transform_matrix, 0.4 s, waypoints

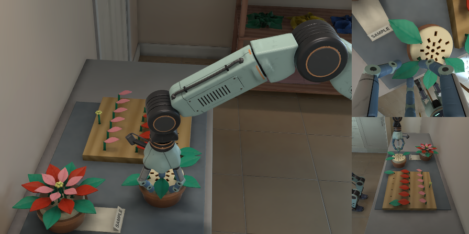R 598 27 123, 2 -14 -99, -82 -57 7, 43, tips 0 -30 147, 25 14 147, -25 14 147. Base. Camera 514 913 976, 5 -81 -59, -100 -7 2
matrix: 0.573 -0.820 0.018 0.598 -0.810 -0.569 -0.145 0.027 0.129 0.069 -0.989 0.123; gripper: 0.043; thumb: 0.000 -0.030 0.147; index: 0.025 0.014 0.147; middle: -0.025 0.014 0.147
base: 0.000 0.000 0.000

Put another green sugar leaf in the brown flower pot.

matrix: 0.577 -0.817 0.014 0.598 -0.815 -0.577 -0.056 0.026 0.054 0.021 -0.998 0.112; gripper: 0.040; thumb: 0.000 -0.030 0.146; middle: -0.020 0.013 0.146
